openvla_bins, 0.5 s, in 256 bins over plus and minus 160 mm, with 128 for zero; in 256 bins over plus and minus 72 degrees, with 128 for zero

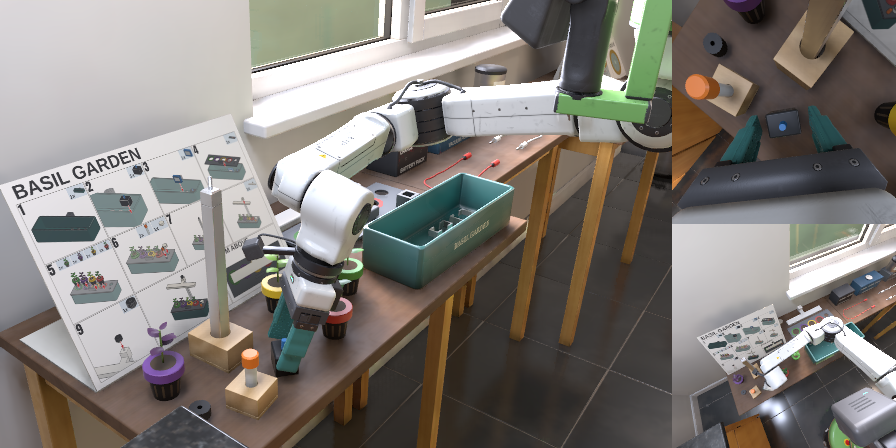R -74 173 932, -35 87 34, -24 -43 87, 66. Base. Camera 604, 2 -90 -44

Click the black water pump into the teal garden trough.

128 129 128 128 128 128 84 128 128 128
